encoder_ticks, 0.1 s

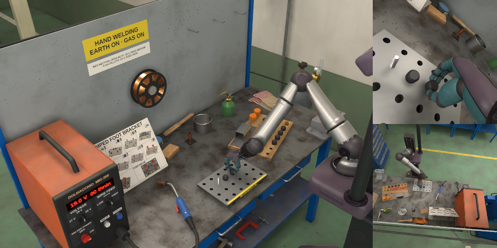R joints 4 54 48 110 -110 49 115, 506 239 56, 0 0 -100, 100 0 0, 20, tips 16 30 124, 24 65 125, 6 66 125, -10 43 56, -22 41 51. Torso joints 746. Base. Camera -437 1335 1332, 63 -54 -57, -67 -74 -5
2089,2668,2591,3299,793,2610,3357,20,16,30,124,24,65,125,6,66,125,-10,43,56,-22,41,51,746,0,0,2048

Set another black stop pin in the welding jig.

2084,2685,2581,3298,770,2611,3376,5,20,62,110,21,48,119,6,50,118,-10,43,55,-21,41,51,746,0,0,2048
